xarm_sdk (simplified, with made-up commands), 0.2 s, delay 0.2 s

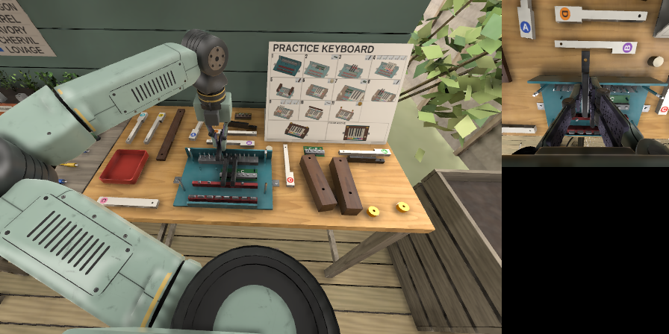R 650 112 83, 2 1 -100, 1 -100 -1, 12. Base. Camera 231 3 496, 62 2 -78, 4 -100 0
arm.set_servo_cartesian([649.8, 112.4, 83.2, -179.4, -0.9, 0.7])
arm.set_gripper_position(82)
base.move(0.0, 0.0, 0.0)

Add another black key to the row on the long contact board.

arm.set_servo_cartesian([591.0, 45.5, 82.0, -179.9, -0.5, 0.3])
arm.set_gripper_position(0)
